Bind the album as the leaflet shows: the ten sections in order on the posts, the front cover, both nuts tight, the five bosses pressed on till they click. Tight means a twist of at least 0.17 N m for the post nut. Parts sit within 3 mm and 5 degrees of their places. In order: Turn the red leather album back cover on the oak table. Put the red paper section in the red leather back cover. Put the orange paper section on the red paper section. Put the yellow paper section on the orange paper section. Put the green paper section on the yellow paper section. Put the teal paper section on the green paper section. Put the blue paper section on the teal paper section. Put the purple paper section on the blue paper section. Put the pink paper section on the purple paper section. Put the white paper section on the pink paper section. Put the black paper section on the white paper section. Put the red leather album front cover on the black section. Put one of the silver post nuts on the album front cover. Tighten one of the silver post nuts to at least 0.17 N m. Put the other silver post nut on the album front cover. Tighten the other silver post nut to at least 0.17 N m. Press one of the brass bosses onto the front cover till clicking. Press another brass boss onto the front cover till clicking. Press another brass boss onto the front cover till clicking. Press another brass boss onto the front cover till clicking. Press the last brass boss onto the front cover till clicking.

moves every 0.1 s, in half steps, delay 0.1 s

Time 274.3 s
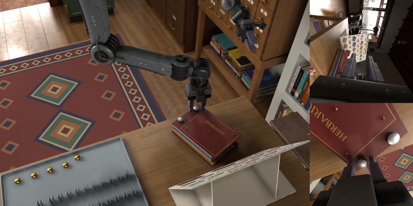C547 R538753472500600499403500476040e449682485 L600713524508508401491401491029e575642633

R500500500500450500500
R501500498500484500500
hold
hold
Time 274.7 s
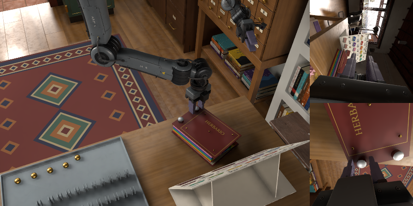C547 R537753471500600500421500439040e450682482 L600713524508508401491401491029e575642633

R500500500500502500478
hold
hold
hold
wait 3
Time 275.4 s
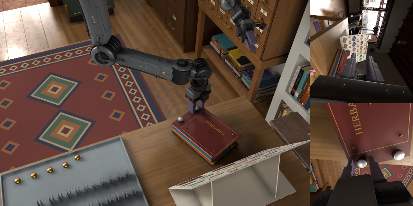C547 R538753472500600500420500440040e451682483 L600713524508508401491401491029e575642633

hold
R500500500
hold
R500500500500510500492
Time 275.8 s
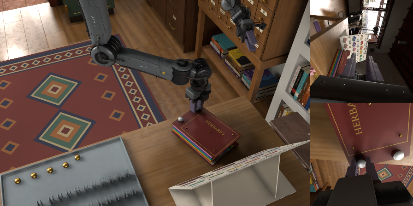C547 R538753472500600500420500440024e450682483 L600713524508508401491401491029e575642633

R500500500500548500500
R500500500500586500500
R500500500500602500500
R500500500500594500500
